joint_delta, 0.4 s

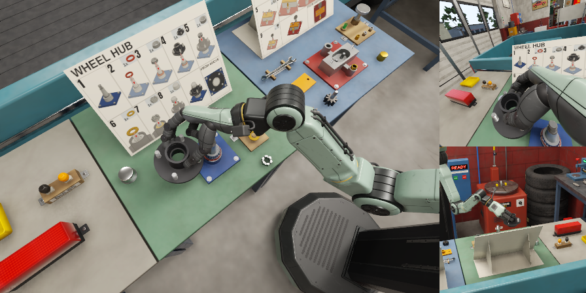R joints -6 23 107 17 -75 45, 734 183 197, 23 69 -68, 95 -32 0, 47, tips 17 22 148, 31 88 150, 7 88 150, -13 52 67. Torso joints 649. Camera 555 319 709, 18 -35 -92, -87 -49 1

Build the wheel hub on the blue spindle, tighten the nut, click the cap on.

R588495577570411462485t509542487i498478494m500479492r500500500
